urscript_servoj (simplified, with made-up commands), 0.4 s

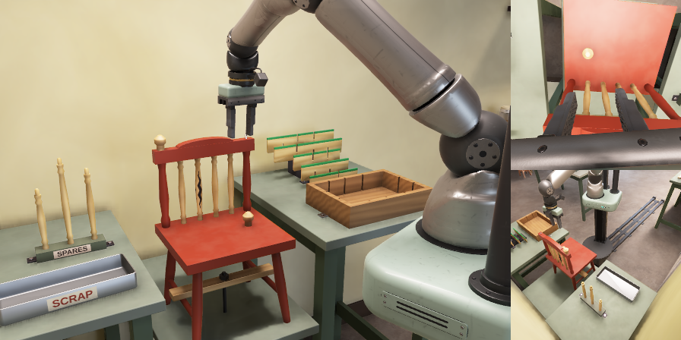R joints -29 43 -50 86 37 66 -18, 620 -31 305, 4 2 -100, 18 98 3, 46. Torso joints 586. Base. Camera -215 820 585, 65 -70 -30, -74 -68 -1
servoj([-0.4977, 0.7504, -0.8779, 1.5030, 0.6441, 1.1504, -0.3205])
rq_move(148)
set_torso([0.586])
set_base([0.000, 0.000, 0.0000])

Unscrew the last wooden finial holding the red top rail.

servoj([-0.5228, 0.8812, -0.9366, 1.2154, 0.7459, 1.3002, 0.2028])
rq_move(141)
set_torso([0.585])
set_base([0.000, 0.000, -0.0001])
